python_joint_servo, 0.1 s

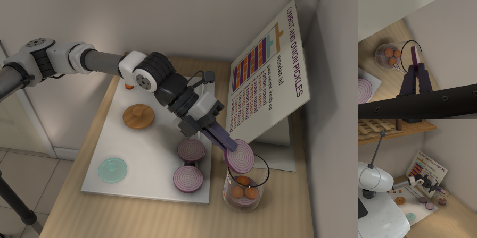R joints -85 79 78 113 99 49 -94, 805 158 171, 76 -32 -56, 51 -22 83, 7. Torso joints 604. Base. Camera 765 -260 717, -11 66 -75, 99 15 -1
arm.servo_j([-1.480, 1.381, 1.357, 1.967, 1.728, 0.863, -1.636])
arm.gripper.move(0.007)
torso.move(0.604)
base.move(0.000, 0.000, 0.000)

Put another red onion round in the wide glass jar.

arm.servo_j([-1.326, 1.573, 1.341, 1.809, 1.585, 1.097, -1.672])
arm.gripper.move(0.000)
